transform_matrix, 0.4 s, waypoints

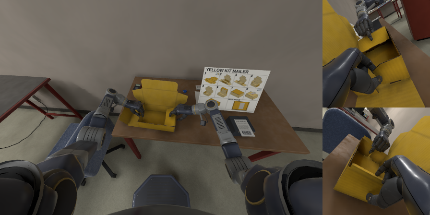R 499 -89 62, 6 43 -90, 23 87 43, 29, tips 15 17 124, 15 79 125, 6 43 74, -10 40 66, -21 39 59. L 527 136 42, -19 -36 -91, 2 93 -37, 0, tips 16 -41 122, 17 -52 124, 7 -45 63, -10 -44 55, -22 -42 51. Base. Head 0 52. Camera 106 -1 665, 62 0 -78, 0 -100 0
right matrix: -0.973 0.225 0.058 0.499 0.228 0.875 0.427 -0.089 0.045 0.429 -0.902 0.062; gripper: 0.029; thumb: 0.015 0.017 0.124; index: 0.015 0.079 0.125; middle: 0.006 0.043 0.074; ring: -0.010 0.040 0.066; little: -0.021 0.039 0.059
left matrix: -0.981 0.024 -0.194 0.527 0.094 0.927 -0.362 0.136 0.171 -0.373 -0.912 0.042; gripper: 0.000; thumb: 0.016 -0.041 0.122; index: 0.017 -0.052 0.124; middle: 0.007 -0.045 0.063; ring: -0.010 -0.044 0.055; little: -0.022 -0.042 0.051
base: 0.000 0.000 0.000
head: -0.001 0.899

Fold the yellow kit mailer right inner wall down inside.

right matrix: -0.968 0.248 0.044 0.501 0.250 0.918 0.308 -0.085 0.036 0.309 -0.950 0.050; gripper: 0.025; thumb: 0.015 0.022 0.124; index: 0.015 0.081 0.126; middle: 0.006 0.043 0.075
left matrix: -0.978 0.016 -0.210 0.525 0.093 0.928 -0.362 0.135 0.189 -0.373 -0.908 0.035; thumb: 0.021 -0.068 0.108; index: 0.024 -0.021 0.104; ring: -0.011 -0.043 0.056; little: -0.021 -0.041 0.052
